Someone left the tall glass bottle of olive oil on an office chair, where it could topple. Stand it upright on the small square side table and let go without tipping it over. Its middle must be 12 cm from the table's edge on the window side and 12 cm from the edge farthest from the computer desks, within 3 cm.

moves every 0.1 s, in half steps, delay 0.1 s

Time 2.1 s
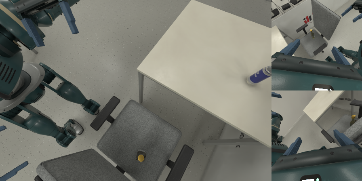C568 R411598249565544562548539422110e333634199 L443569317526568432404525488110e446582408

hold
L500502500
R500498500e507502496 L500508500e500508500
Re514506490 L500516500e500516500
Re521508486 L500522500e498522500
Re525510485 L500528500e499528502
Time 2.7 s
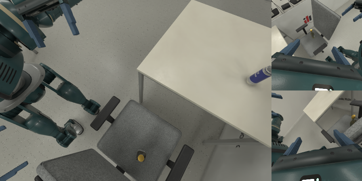C568 R411598249565544562548539422110e335635197 L443571317526568432404525488110e446585408

R500498500e527510483 L500534500e499532502
Re530510482 L500538500e498538500
Re532512481 L500540500e500542500
Re533512483 L500542500e500542500
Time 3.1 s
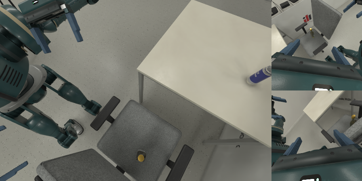C568 R411598249565544562548539422110e341637193 L443579317526568432404525488110e446593408

Re529510484 L500540500e498540500
Re527508485 L500540500e498538500
Re524508488 L500536500e498534500
Re518506491 L500530500e500530500
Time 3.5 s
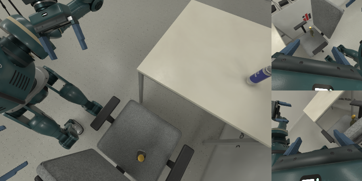C568 R411598249565544562548539422110e347639190 L443587317526568432404525488110e446601408

R500502500e513506493 L500522500e500524500
Re509506496 L500516500e500516500
Le500508502
hold
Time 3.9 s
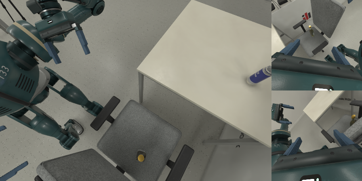C568 R411598249565545562548539422110e349639189 L443591317526568432404525488110e446604408

hold
L512512491499500502500
L526526479497498505500
L542544462496496507500
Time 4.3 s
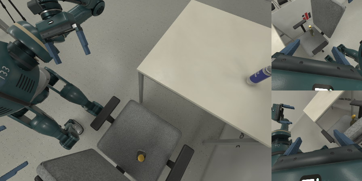C568 R411598249565544562548539422110e349639189 L445593316525568431404524488110e447607407

L552556452494496508500
L558566444492496508500
L558572438492494510500e504526493
L554574437492494510500e501506496
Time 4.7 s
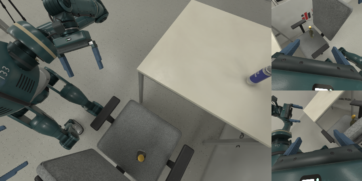C568 R411598249565545562548539422110e349639189 L456605306523567429403517484110e449615404

L550572438494494508500e513518484
L550572436492494508500e525550461
L549574434492492508500e527570446
L547578432494492508500
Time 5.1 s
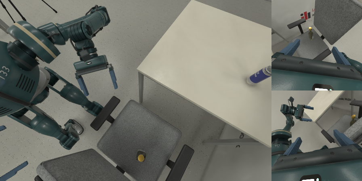C568 R411598249565545562548539422110e349639189 L467621293522565427403510480110e453623397

L544580431493492506500
L544580431493492504500
L544580429493490504500
L543582427495490503500
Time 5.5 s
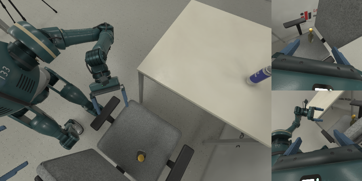C568 R411598249565545562548539422110e349639189 L476638279523563426403505474110e455638385

L542582429495490503500
L542582429494490501500
L541582428494490501500
L541582426494490501500
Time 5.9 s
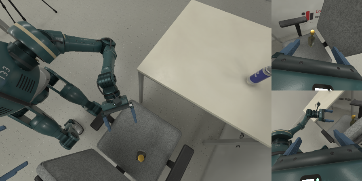C568 R411598249565545562548539422110e349639189 L484655264527561425405502468110e454649372

L544578429494490501500
L542576431496490499500
L541570436496490499500
L532552448496492499500
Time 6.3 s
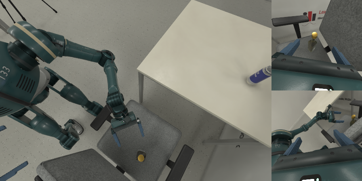C568 R411598249565545562548539422110e349639189 L493671249531558425407500462110e451657358

L525534467498494499500
L513514484
L505506495
hold
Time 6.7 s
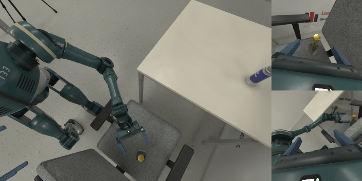C568 R411598249565545562548539422110e349639189 L497677243534557425409500459110e450658353

hold
L505516495
L508534490
L512560481498498500500
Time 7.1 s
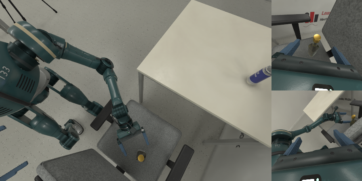C568 R411598249565544562548539422110e349639189 L498680242534557425409500459110e450659352

L514580474
L514590467
L516588465500500500493
L514576467
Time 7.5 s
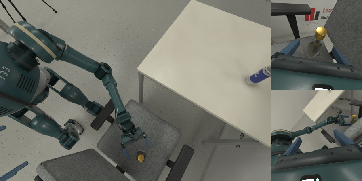C568 R411598249565545562548539422110e349639189 L501698236534557425409500459109e447661343

L513564472500500500486
L512548474
L509540477
L507528480
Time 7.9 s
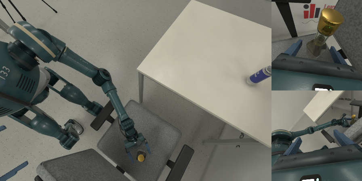C568 R411598249565545562548539422110e349639189 L503709230534556425409500459095e446660334

L506522484
L505510488
L501504498
hold
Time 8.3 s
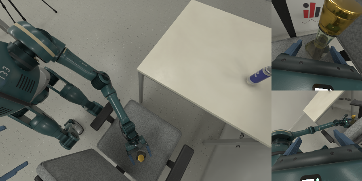C568 R411598249565545562548539422110e349639189 L504712228534556425409500458095e446659330

L500500502500500502460
L500500500500500502460
L500500500500500500460
L500500500500500500460
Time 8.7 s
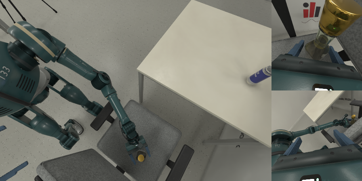C568 R411598249565544562548539422110e349639189 L504711228534557425409499458074e447659330

hold
hold
hold
hold
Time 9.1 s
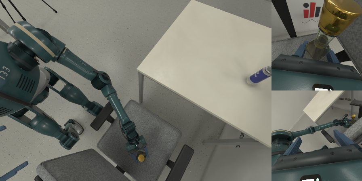C568 R411598249565544562548539422110e349639189 L505711228534557425409500458061e447659330

L498498499
L498486499
L498470500
L502442500
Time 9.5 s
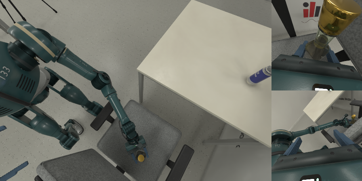C568 R411598249565545562548539422110e349639189 L504710228534557425409499458061e447659331

L504424501
L502416501
L502422501
L500438500
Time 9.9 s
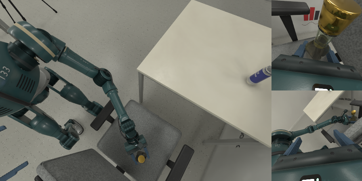C568 R411598249565544562548539422110e349639189 L504694228534557425409499458061e449658335

L500458498
L500478500500500498500
hold
L500496500
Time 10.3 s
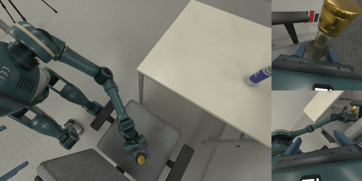C568 R411598249565544562548539422110e349639189 L504689228534557425409500458061e450657336

hold
L500496502
L503488514500498500500
L510476531500494500500
L516460556500490500500
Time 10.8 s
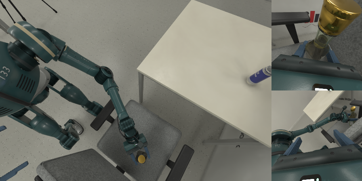C568 R411598249565544562548539422110e349639189 L505687231535557426410500457061e451657339

L523450575500486498500
L528442586500482498500
L529438590500478500500
L530438593500478500500
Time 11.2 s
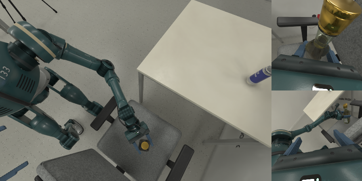C568 R411598249565544562548539422110e349639189 L510676247544557431416500446061e452657352

L531438595500476500500
L533440597500474500500
L531442595500474500500
L532444599500472498500
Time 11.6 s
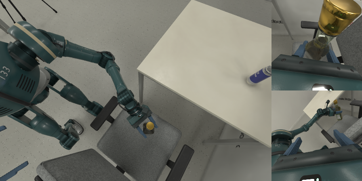C568 R411598249565544562548539422110e349639189 L516664267556557440427500432061e452654365

L532446599500472498500
L532446601500472500500e502472555
L532448601500470500500e501468553
L531450606500470500500
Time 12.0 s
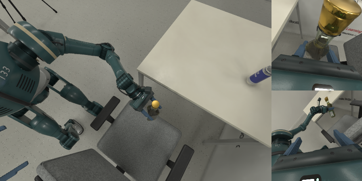C568 R411598249565544562548539422110e349639189 L523653288567557452442499419061e452649376

L531454604500472500500
L531456606502472500500
L529460606502472500500
L530462608500472500500
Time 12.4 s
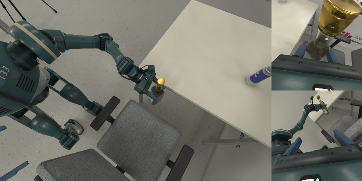C568 R411598249565544562548539422110e349639189 L529644309575557466459500409061e451643387

L530464610500472500500
L529466612502474500500
L528470609502476500500
L529476612501478498500
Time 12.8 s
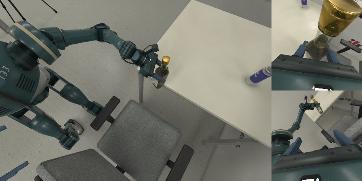C568 R411598249565544562548539422110e349639189 L535638332580557480476500403061e447635397

L527482613500478500500
L524490610500482500500
L524498603500486500500
L520512588502492500500
